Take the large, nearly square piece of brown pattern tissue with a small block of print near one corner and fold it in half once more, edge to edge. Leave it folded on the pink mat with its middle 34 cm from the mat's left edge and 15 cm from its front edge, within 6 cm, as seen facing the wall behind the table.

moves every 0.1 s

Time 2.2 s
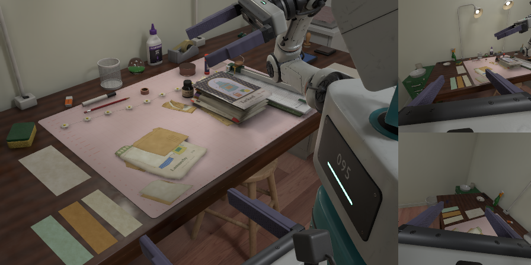C534 R501575443411537475471494596128e563611503 L499596343446520582583494556128e560644252

hold
R498502502500501500500
R496504506500502499500
R491509514499504498500
R484515523499507496500
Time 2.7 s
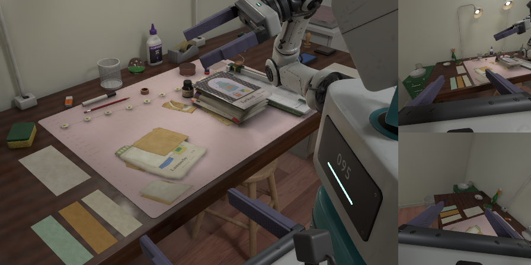C534 R498578448410539479475495597128e562614502 L499596343446520582583494556128e560644252

R479522529499510495500
R477527532498511495500
R476532533498512495500
R476535532499512495500
R477537529499512495500
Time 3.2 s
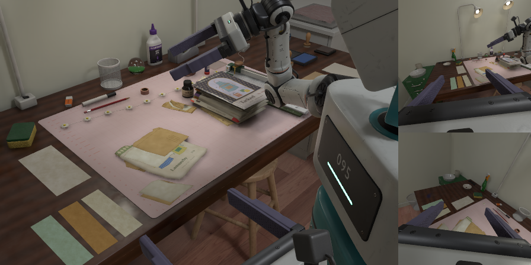C534 R486593463412547495494499600128e562628498 L499596343446520582583494556128e560644252

R479539527499512494500
R481542524499512495500
R484544521499512495500
R488546518498512495500
R491548516498512494500
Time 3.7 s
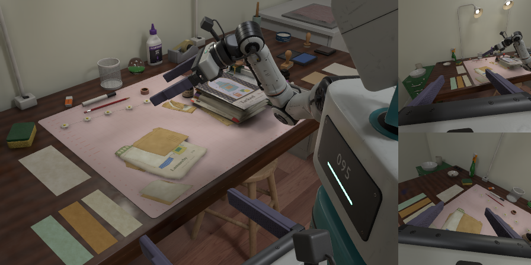C534 R476619477419557514518502598128e568640492 L499596343446520582582494556128e560644252

R495549515499513494500
R498549514499513494500
R496548516498513494500
R492546520498513494500
R491541518499510495500
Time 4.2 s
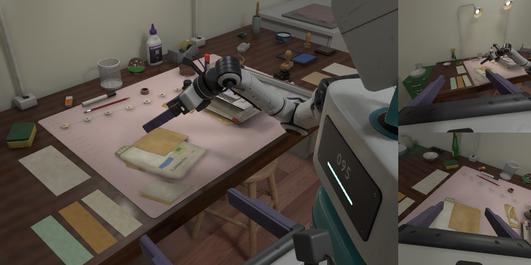C534 R473646486432566530542501591128e574646488 L499596343446520582582494556128e560644252

R494537512499507497500
R497529506499504498500
R499519502
R500509500
R500503500
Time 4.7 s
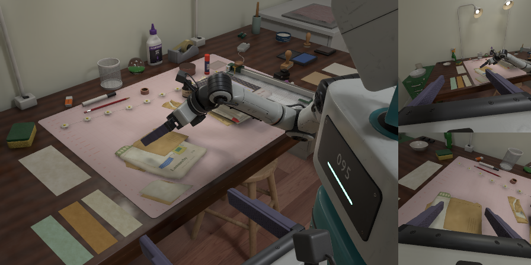C534 R471657489435568533546501589128e577650485 L499596343446520582582494556128e560644252

hold
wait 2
R500501500
R501503500
R502505500
R502505500
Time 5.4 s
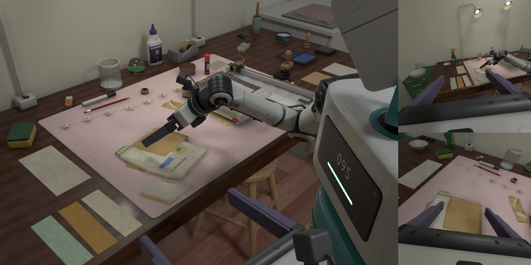C534 R472659489435568533546501589128e578650485 L499596343446520582583494556128e560644252

R501505500500501500500
R501506500
R501506500
R500506500
R500505500
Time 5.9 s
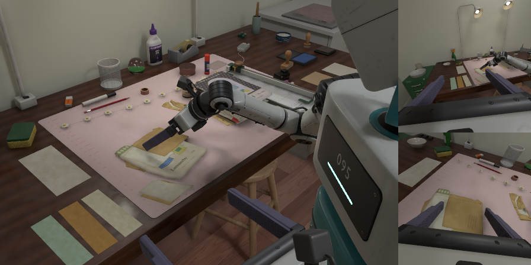C534 R472662489435569534547501588128e580651483 L499596343446520582583494556128e560644252

R500506500
R500506500
R500506500
R500506500
R500505500
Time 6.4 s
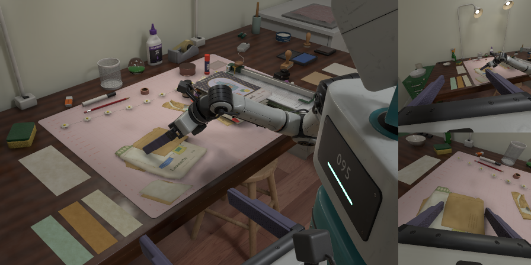C534 R472665489435568534547501588128e581652482 L499596343446520582583494556128e560644252

R500506500
R500508500
R500500500500500500500
R500500500
R499501500501500499500
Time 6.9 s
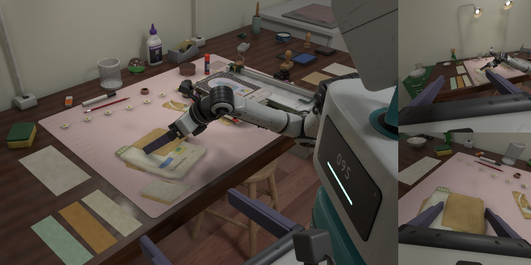C534 R472665489434568533547503588128e582653482 L499596343446520582583494556128e560644252

R500500500
hold
hold
R500500500501500499460
R500500500501500499460
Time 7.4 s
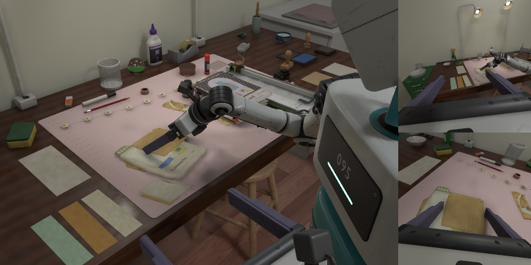C534 R472665489435568534547501588128e581652482 L499596343446520582583494556128e560644252

R500500500500500499460
hold
R500500501500500500460
R500501501500500500480
R500501500
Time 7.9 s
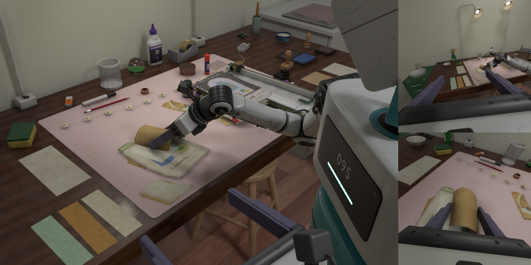C534 R472665489435568533547502588079e581652482 L499596343446520582583494556128e560644252

R500500500501500500490
R500498500501500500490
R500496500501500499490
R500493500502500499490
R500492500503500499490
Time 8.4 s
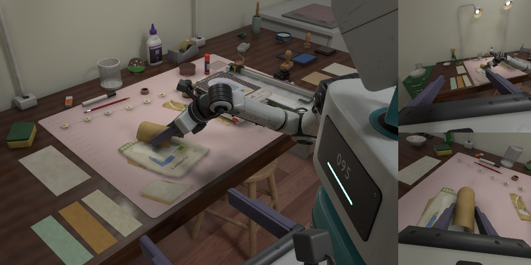C534 R472663489436568535547499588050e580651483 L499596343446520582583494556128e560644252

R500491500503500498490
R499491500503500498490
R500494500502500499490
R500497500500500500490
R500500500500500500490
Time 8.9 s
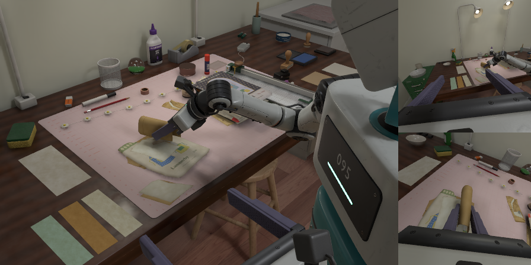C534 R472659489437568537547495588029e577649485 L499596343446520582583494556128e560644252

R500500500500500500490
R501500500500500500490
R504498502501500499490
R508497504502501497500
R517494508504501494497e503488511
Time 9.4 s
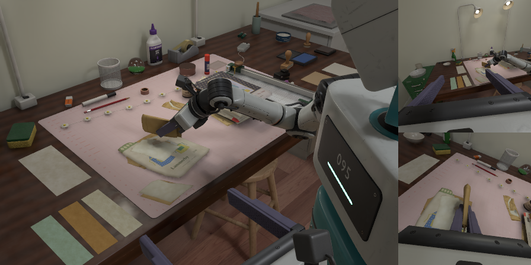C534 R474659489439569539547492588011e577649486 L499596343446520582583494556128e560644252

R525491513506501491500e508474521
R533492516508502489500e512465525
R537496518509503487500e514464522
R538499519509503486500e515467518
R539500519509503486500e516470514
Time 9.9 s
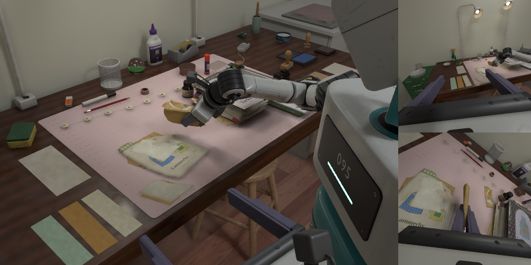C534 R494656499458574553546467583007e584632497 L499596343446520582583494556128e560644252

R539503519509503486505e517474511
R538504519509503487500e517477507
R535506518509503488500e515482504
R529506515508502489518e512490502
R521504510505501492500e508497499
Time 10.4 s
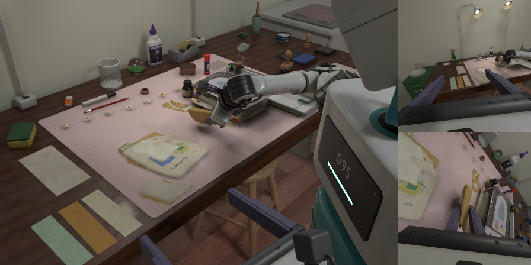C534 R512658508475572565540446574025e593622500 L499596343446520582583494556128e560644252

R513502506503501496540e505500498
R506501503501501498540e502499500
R501501501500501499535
hold
R500500500
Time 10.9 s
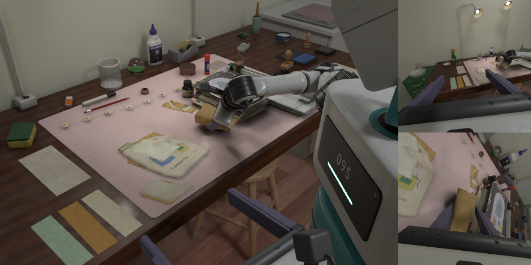C534 R515659510479571567538443573065e595622500 L499596343446520582583494556128e560644252

hold
hold
hold
R499500499
R497500495
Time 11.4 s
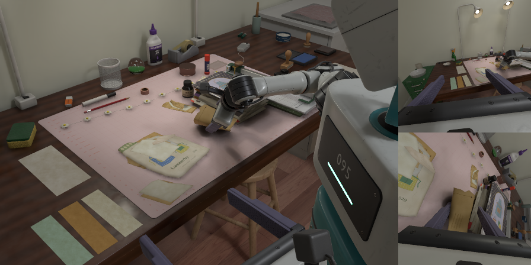C534 R515659509479571567538443573080e594621500 L499596343446520582583494556128e560644252

R495501490
R492501485498500501500
R491500482496500502500
R490499481494500503500
R490498481492500504500e491494503
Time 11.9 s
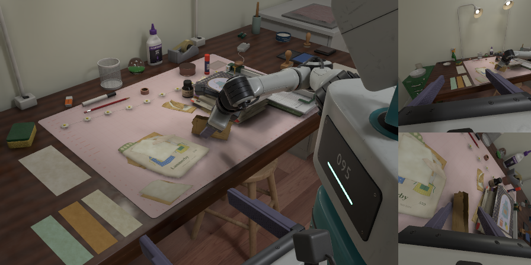C534 R510659500476575562540449576080e587619502 L499596343446520582582494556128e560644252

R491493483490499505500e497495501
R492488485489499506500e503503499
R494483487486500507500e506513495
R494480488485500508460e507514494
R493488487487500507460e504509496
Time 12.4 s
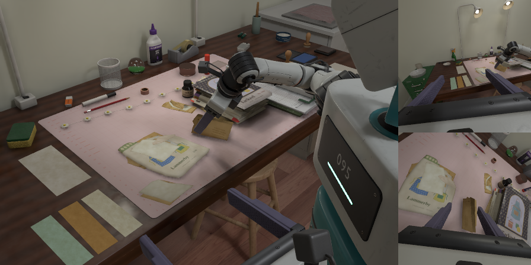C534 R506650492466584543545475586080e588621501 L499596343446520582583494556128e560644252

R491498485489500505460e500506498
R490502483490500505460e500506498
R490503481490500506460e501507497
R490502481490500506460
R492502484491500505500
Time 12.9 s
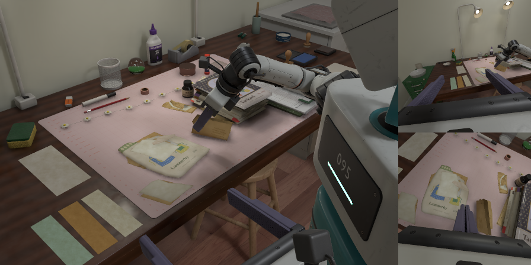C534 R501651483457586526547496588000e588625500 L499596343446520582583494556128e560644252

R495501491494500503500
hold
hold
hold
R504500504
R510501508
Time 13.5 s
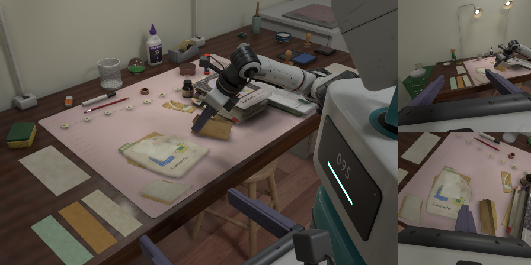C534 R500651482455587523547501588000e589627499 L499596343446520582583494556128e560644252

R519501516
R526501524
R528501527
R527503527
R520507525
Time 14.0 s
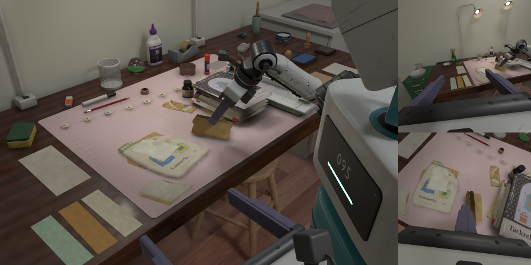C534 R514652494455586522546501589000e604639488 L499596343446520582583494556128e560644252

R512512522
R507518516
R504522509
R502523505
R501522502
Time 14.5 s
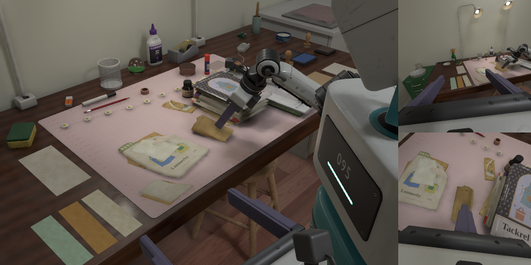C534 R518662501455587523546501589000e612643480 L499596343446520582583494556128e560644252

R500517501e508501494
R500512501
R501508501
R500506501
R500494499
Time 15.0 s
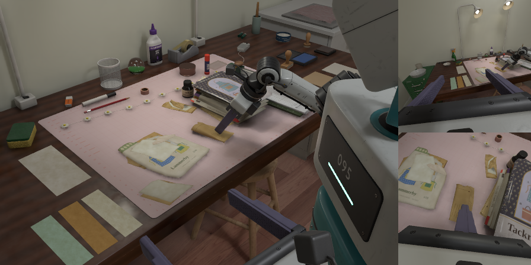C534 R518666502455586523546500589000e614643478 L499596342446520582583494556128e560644252

R498481498
R491476500
R486482502
R484498504
R485511505
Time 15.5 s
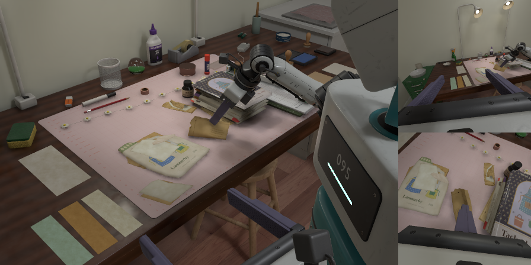C534 R513659502456587523546501589000e606640486 L499596343446520582583494556128e560644252

R491518504
R498519502
R501516502
R500511501
R501508500
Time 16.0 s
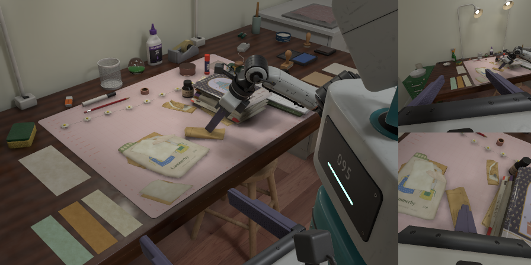C534 R510666504455586523546500589000e608641484 L499596342446520582583494556128e560644252

R501506500
R500495499
R499482499
R492476501
R487482504
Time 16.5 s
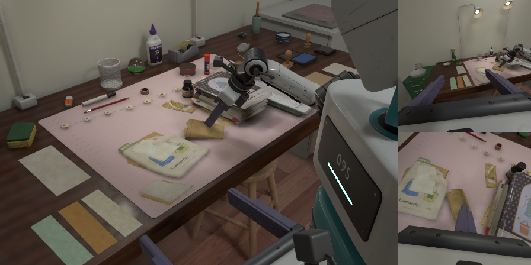C534 R509660503455586523546501589000e604639488 L499596343446520582583494556128e560644252

R485497507
R486510507
R492517505
R498519503
R500517502
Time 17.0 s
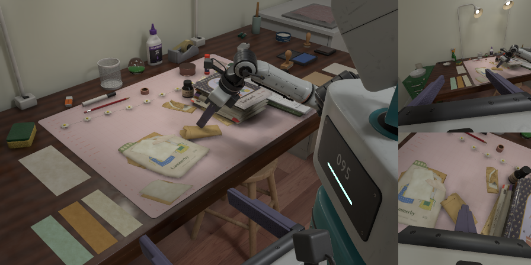C534 R503665506456587523546500589000e601639489 L499596343446520582582494556128e560644252

R500512501
R501508500
R501509500
hold
hold
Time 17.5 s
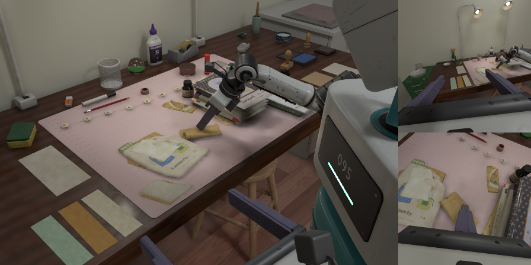C534 R503666507454586524546500589000e602639488 L499596342446520582583494556128e560644252

R501503500
R501494499
R502480496
R504466492500500500540
R509462488500500500540
